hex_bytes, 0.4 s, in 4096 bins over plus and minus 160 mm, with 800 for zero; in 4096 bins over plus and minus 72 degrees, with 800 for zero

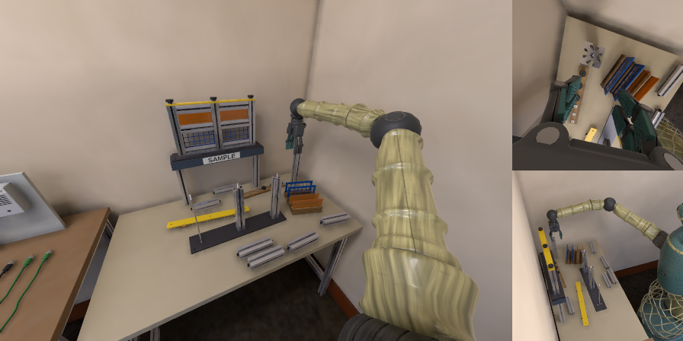R 218 389 925, 0 100 -1, 42 -1 -91, 65. Base. Head -31 30. Camera 678, 0 50 87, 100 0 0

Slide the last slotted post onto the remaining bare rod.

AA06D48248008008006A9800800800800800
